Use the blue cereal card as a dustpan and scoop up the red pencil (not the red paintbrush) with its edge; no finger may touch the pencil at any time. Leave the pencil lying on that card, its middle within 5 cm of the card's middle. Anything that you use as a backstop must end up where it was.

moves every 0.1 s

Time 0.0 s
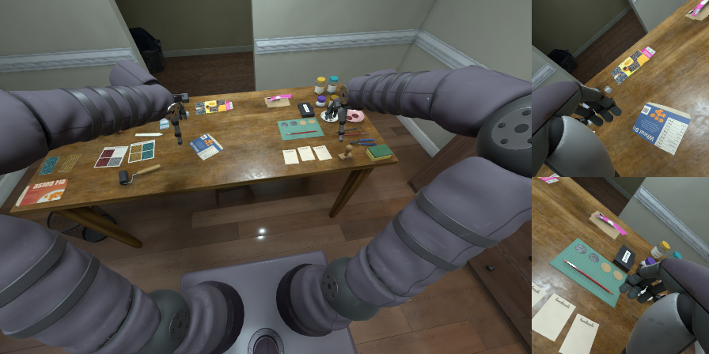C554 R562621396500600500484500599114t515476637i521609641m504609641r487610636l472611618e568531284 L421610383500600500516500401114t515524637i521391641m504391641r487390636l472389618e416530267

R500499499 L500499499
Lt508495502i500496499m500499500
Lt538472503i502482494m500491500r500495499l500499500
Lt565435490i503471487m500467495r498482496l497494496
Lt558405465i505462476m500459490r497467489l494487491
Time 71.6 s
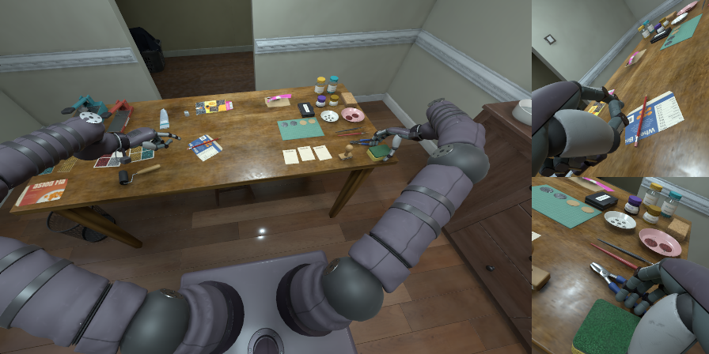C554 R627661402470595491471500596087t515490640i521593641m504593641r488590637l472595621e601580315 L392642385520594527445534423000t534412606i529382640m505469568r492470561l479470557e374563269

Rm500502500
hold
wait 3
R498499499
hold
hold
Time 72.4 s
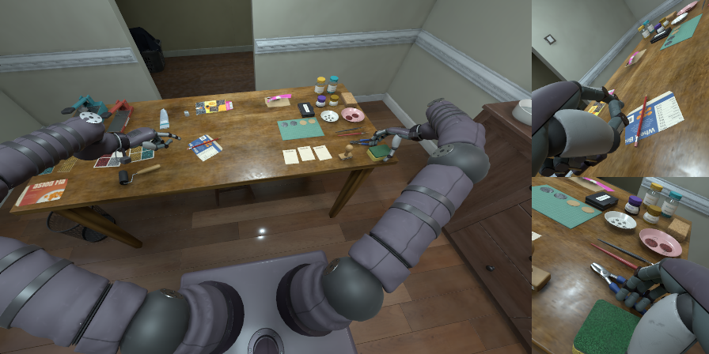C554 R626661402470595491471500596089t515489639i521593641m504594641r488595636l472597620e601580315 L392642385520594527445534423000t534412606i529382640m505469568r492470561l479470557e374563269

hold
R500490500
R500481499
R500470498
R501463495
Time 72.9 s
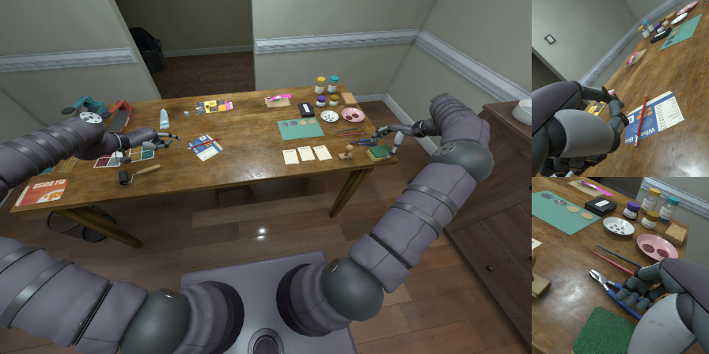C554 R626655402470595492471500596089t515489639i521593641m504594641r488595636l472597620e601577314 L392642385520594527445534423000t534412606i529382640m505469568r492470561l479470557e374563269

R502458489
R504454483
R506454478
R507456476
R506463479
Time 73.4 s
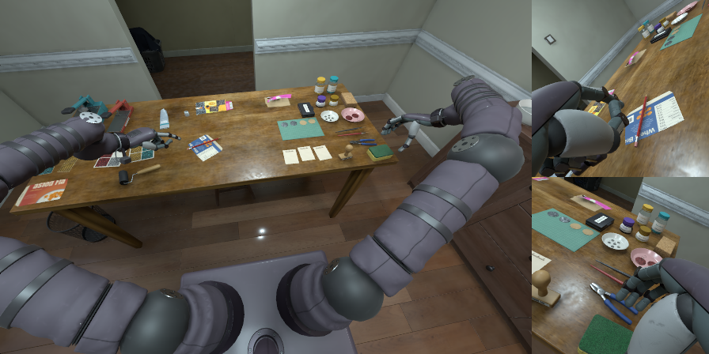C554 R629637395471595492471499596089t515489639i521593641m504594641r488595636l472597620e599567308 L392642385520594527445534423000t534412606i529382640m505469568r492470561l479470557e374563269

R504471483
R502482489
R501490494
hold
hold
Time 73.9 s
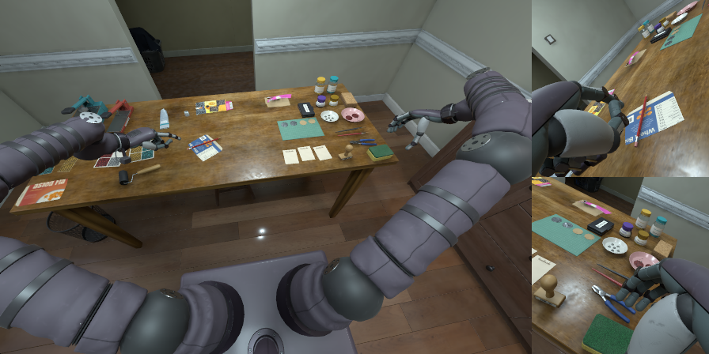C554 R629631391470595491471500596089t515489639i521593641m504594641r488595636l472597620e599562304 L392642385520594527445534423000t534412606i529382640m505469568r492470561l479470557e374563269

hold
hold
hold
hold
hold
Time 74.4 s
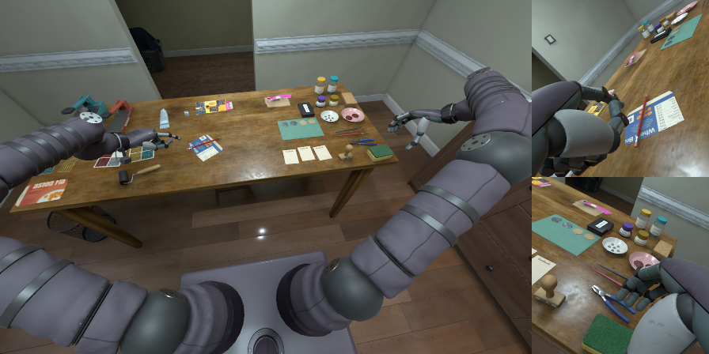C554 R629631391470595491471500596089t515489639i521593641m504594641r488595636l472597620e599563304 L392642385520594527445534423000t534412606i529382640m505469568r492470561l479470557e374563269

hold
hold
hold
hold
hold
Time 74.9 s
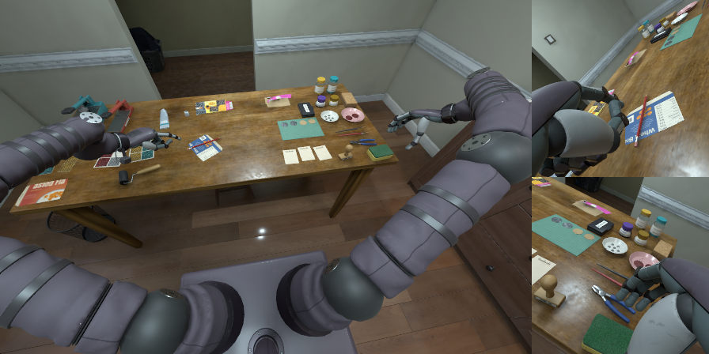C554 R629631391470595491471500596089t515489639i521593641m504594641r488595636l472597620e599563304 L392642385520594527445534423000t534412606i529382640m505469568r492470561l479470557e374563269

done
